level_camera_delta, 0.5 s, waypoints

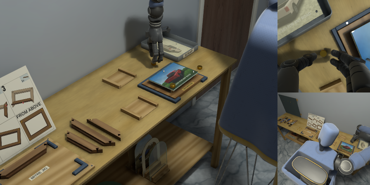R 85 1200 2103, -1 100 0, 31 1 -95, 42, tips 0 -33 177, 15 32 178, -15 32 178. Base. Camera 1253, 0 56 83, 100 0 0

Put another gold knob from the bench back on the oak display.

R498530504500500500501t500500500i500500500m500501499 B500500499
